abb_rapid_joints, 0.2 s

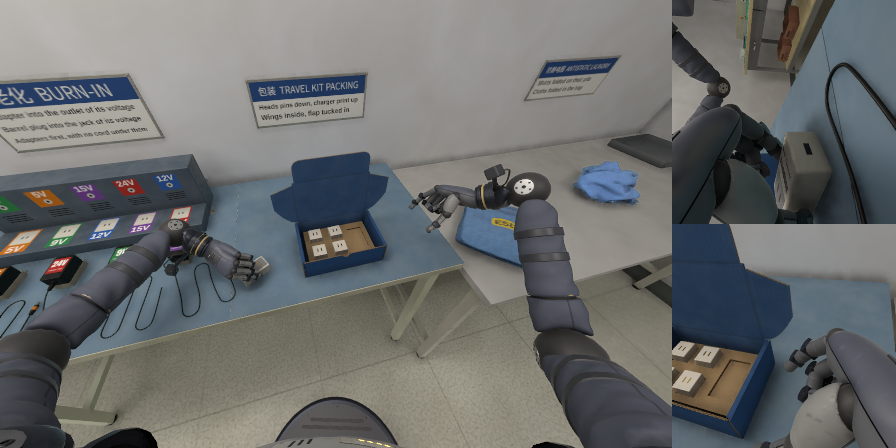R joints 34 32 -4 91 75 -85 13, 573 -218 168, -19 64 -74, 96 29 0, 50, tips 15 2 125, 15 92 126, 7 43 74, -10 41 66, -21 39 60. L joints 33 51 -39 77 120 -87 -146, 484 250 25, 35 -61 -72, 77 62 -15, 32, tips 15 -11 124, 15 -72 126, 6 -44 74, -10 -40 66, -21 -39 60. Torso joints 725. Head 1 46. Camera 131 2 588, 70 2 -72, 3 -100 0
T_ROB_R: MoveAbsJ [33.6,31.6,-4.4,91.3,74.6,-84.8,13.5], vmax, fine, tool0;
T_ROB_R: g_MoveTo 50.3;
T_ROB_R: Set_thumb [14.9,2.3,124.7];
T_ROB_R: Set_index [15.2,91.9,125.5];
T_ROB_R: Set_middle [6.6,43.3,73.7];
T_ROB_R: Set_ring [-10.0,40.5,66.2];
T_ROB_R: Set_little [-20.9,39.4,59.5];
T_ROB_L: MoveAbsJ [33.1,51.0,-39.0,77.0,120.2,-87.2,-146.2], vmax, fine, tool0;
T_ROB_L: g_MoveTo 31.7;
T_ROB_L: Set_thumb [15.1,-11.2,124.4];
T_ROB_L: Set_index [14.9,-71.9,125.8];
T_ROB_L: Set_middle [6.4,-43.8,74.0];
T_ROB_L: Set_ring [-9.8,-40.1,66.1];
T_ROB_L: Set_little [-21.0,-39.0,59.9];
Set_torso [725.0];
Set_head [1.4,45.9];

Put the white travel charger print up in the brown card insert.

T_ROB_R: g_MoveTo 49.9;
T_ROB_R: Set_thumb [14.9,2.4,124.7];
T_ROB_R: Set_index [15.4,91.9,125.5];
T_ROB_R: Set_middle [6.6,43.3,73.8];
T_ROB_R: Set_ring [-10.0,40.5,66.3];
T_ROB_R: Set_little [-21.4,38.6,58.8];
T_ROB_L: MoveAbsJ [33.1,51.0,-39.0,76.9,120.2,-87.2,-146.2], vmax, fine, tool0;
T_ROB_L: g_MoveTo 14.9;
T_ROB_L: Set_thumb [15.1,-19.2,123.4];
T_ROB_L: Set_index [15.9,-64.9,123.9];
T_ROB_L: Set_middle [6.4,-43.8,73.0];
T_ROB_L: Set_ring [-9.8,-40.1,65.8];
T_ROB_L: Set_little [-21.0,-39.0,58.9];
